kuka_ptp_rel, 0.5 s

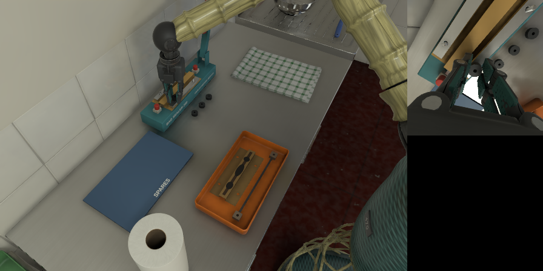R joints 131 42 37 92 -60 -69 -66, 798 -358 96, -1 0 -100, -100 -10 1, 22. Torso joints 607. Base. Camera 520 365 832, 15 -60 -78, -97 -23 -1

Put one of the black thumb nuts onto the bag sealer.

PTP_REL {A1 -0.07, A2 -0.08, A3 -0.10, A4 -0.04, A5 0.05, A6 0.16, A7 -0.03}
GRIP(14.0)
